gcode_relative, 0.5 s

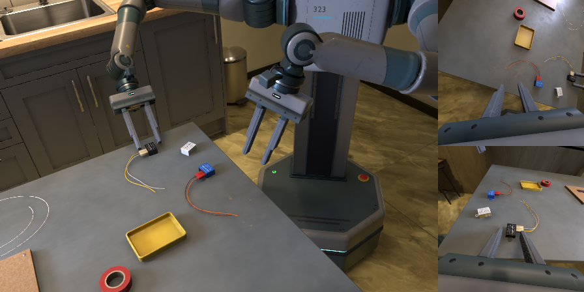R 464 -532 21, 63 46 -62, 59 -81 0, 50. L 630 -191 136, 18 -33 -93, -37 -90 25, 38. Camera 1310 -102 679, -77 -20 -60, -19 98 -8

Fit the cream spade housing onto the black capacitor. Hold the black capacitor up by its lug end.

T1 G91 G1 X-23.5 Y-16.5 Z59.8
